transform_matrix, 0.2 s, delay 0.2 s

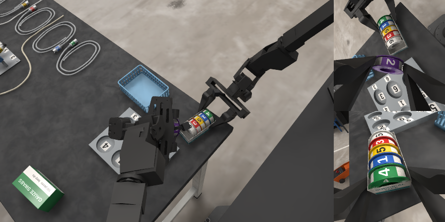R 375 -120 818, 17 78 -60, 98 -20 2, 52. L 395 0 919, 15 -51 -85, -51 70 -50, 45. Camera 182 192 1512, 38 -32 -87, -73 -68 -7
right matrix: 0.110 0.979 0.170 0.375 0.593 -0.202 0.779 -0.120 0.798 0.015 -0.603 0.818; gripper: 0.052
left matrix: -0.847 -0.511 0.145 0.395 -0.507 0.696 -0.509 0.000 0.159 -0.505 -0.848 0.919; gripper: 0.045

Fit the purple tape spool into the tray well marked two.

right matrix: 0.111 0.979 0.170 0.375 0.593 -0.202 0.779 -0.120 0.797 0.015 -0.603 0.818; gripper: 0.048
left matrix: -0.950 -0.171 0.262 0.397 -0.268 0.876 -0.401 0.022 -0.161 -0.451 -0.878 0.913; gripper: 0.041
